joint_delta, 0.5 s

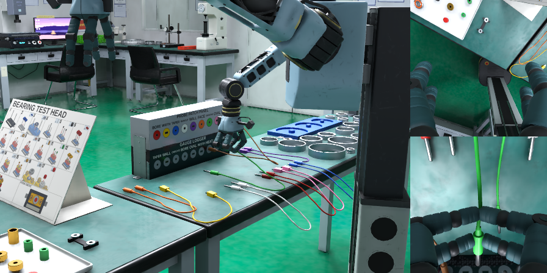R joints 44 90 -82 116 72 -57 -29, 319 -400 70, -1 1 -100, 49 87 0, 0, tips 19 -5 108, 19 6 108, -19 10 107, -19 -11 107. L joints 126 38 -111 78 -64 98 -53, 522 227 442, 0 0 -100, 0 -100 0, 112, tips 19 66 131, 19 -66 131, -19 -66 131, -19 66 131. Torso joints 776. Base. Camera 69 1251 538, 19 -95 -24, -98 -20 0

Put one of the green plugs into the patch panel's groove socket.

R630597498445640422287500t500510491i500483485m500485488r500515487 L498500499501499498500500 T502 B500500500
